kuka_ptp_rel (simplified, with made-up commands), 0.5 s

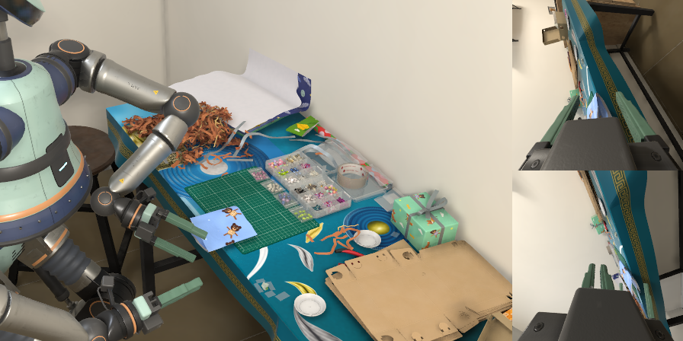R joints 81 60 -125 95 -120 -44 -46, 512 -174 832, 59 81 1, -40 30 -87, 9. L joints 77 4 -124 111 5 -105 35, 448 12 769, 94 3 -35, -35 -1 -94, 70. Torso joints 235. Camera 868 -1152 1808, -20 81 -56, 96 26 4

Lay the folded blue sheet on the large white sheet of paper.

R: GRIP(9.7)
L: PTP_REL {A1 2.28, A2 7.56, A3 -2.37, A4 3.93, A5 -2.90, A6 3.61, A7 0.72}
